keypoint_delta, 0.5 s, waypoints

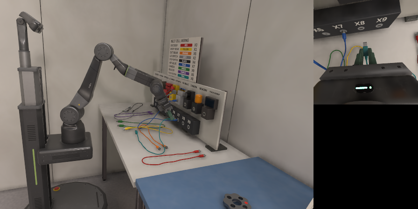R 118 390 1200, 47 87 15, 32 -1 -95, 14. Base. Camera 1328, 2 25 97, 100 -7 0

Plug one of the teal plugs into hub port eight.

R540539518500499494494499521 B500500500
